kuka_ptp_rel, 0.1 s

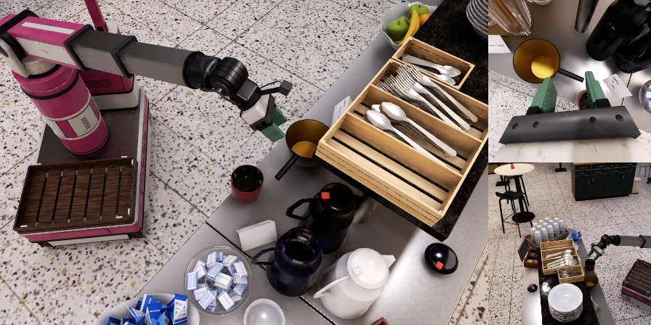R joints -52 106 186 223 8 -62 -28, 559 834 215, 33 62 -71, 94 -27 20, 50. Camera 1108 695 950, -53 5 -85, 10 99 0

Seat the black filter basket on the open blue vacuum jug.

PTP_REL {A1 -0.12, A2 -0.47, A3 -2.0, A4 -2.1, A5 -1.16, A6 -0.30, A7 -8.81}
